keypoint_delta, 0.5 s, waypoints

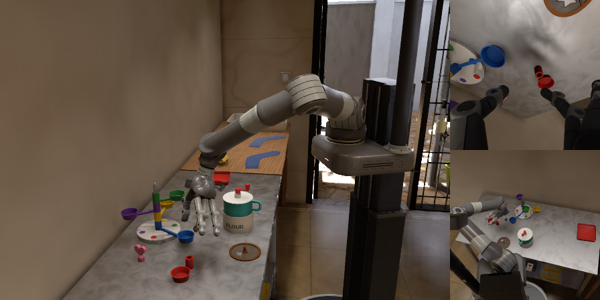R -137 652 1234, -31 93 -19, 54 1 -84, 63, tips 0 -44 175, 30 124 157, 0 42 178, -30 125 157. Base. Camera 802, -1 30 95, 100 2 0

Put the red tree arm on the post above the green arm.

R503572456496501490514500492t500500501i500500501m500500500r500500500 B500500500
